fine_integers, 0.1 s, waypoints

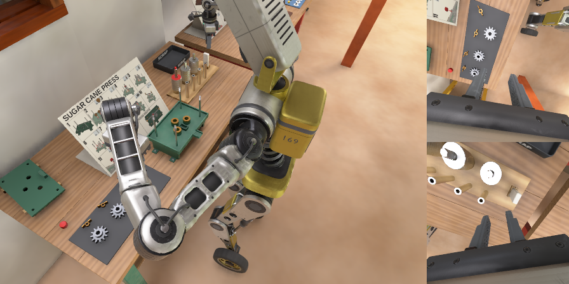R 444 -499 193, 0 0 -100, 52 -85 0, 30. L 330 319 307, 0 0 -100, -100 1 0, 42. Base. Camera -20 646 975, 20 -58 -79, -92 -38 5
44398,-49897,19319,-30233,-8499,39,2980,33045,31946,30719,-22078,22308,-48,4168,0,0,0

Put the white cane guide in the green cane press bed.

45457,-51594,17376,-31066,-5022,0,2980,32974,31867,30740,-22126,22359,-62,4168,0,-2,-2
